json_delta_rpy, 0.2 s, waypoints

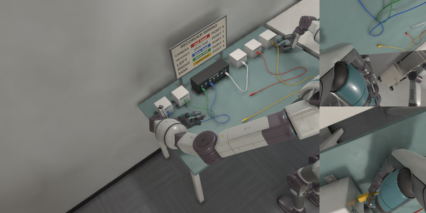R 751 -422 42, 71 61 -35, -43 -2 -90, 0, tips 21 45 153, 24 70 155, 9 54 92. L 537 425 215, -49 -77 41, 18 37 91, 11, tips 21 -36 153, 23 -80 155, 9 -54 93. Base. Camera -248 924 1560, 58 -21 -79, -55 -81 -19

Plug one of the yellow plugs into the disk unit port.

{"right": {"position": {"x": 1.3, "y": 0.3, "z": 0.1}, "rotation": {"roll": 0.0, "pitch": 0.3, "yaw": 0.0}, "thumb": {"thumb_x": 2.2, "thumb_y": 17.7, "thumb_z": -5.9}, "index": {"index_x": 3.0, "index_y": -17.4, "index_z": -6.4}, "middle": {"middle_x": 0.0, "middle_y": -1.0, "middle_z": -3.4}}, "left": {"position": {"x": -0.1, "y": -0.1, "z": -0.2}, "thumb": {"thumb_x": 0.4, "thumb_y": -0.5, "thumb_z": -0.1}, "middle": {"middle_x": 0.0, "middle_y": 0.1, "middle_z": -0.3}}, "base": {"forward": 0.1, "left": 0.1, "turn_left": 0.0}}
